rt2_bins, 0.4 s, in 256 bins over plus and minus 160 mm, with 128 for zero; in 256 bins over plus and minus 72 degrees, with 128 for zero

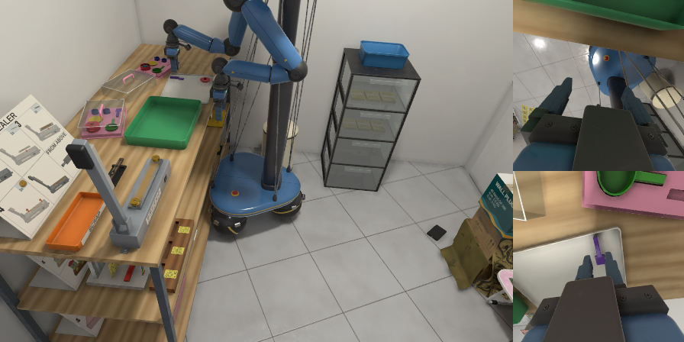R 472 -173 63, 0 0 -100, 4 -100 0, 26. L 150 215 51, 0 0 -100, 0 -100 0, 94. Base. Camera -106 1597 890, 4 -76 -65, -99 -10 6

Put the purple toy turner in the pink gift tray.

0 128 129 107 128 128 128 185 128 128 128 128 128 128 0 128 128 128
